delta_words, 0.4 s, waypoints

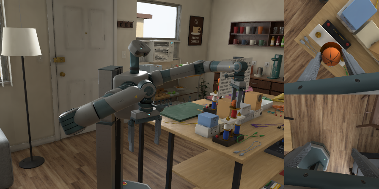R 26 479 981, 0 100 0, -82 0 -57, 128. L 649 439 1552, 0 100 0, -7 0 100, 63. Base. Camera 712, 1 24 97, 100 -3 0

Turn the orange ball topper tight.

R right 0 tipaway 0 L right 0 ccw 35 close 18 B501500500
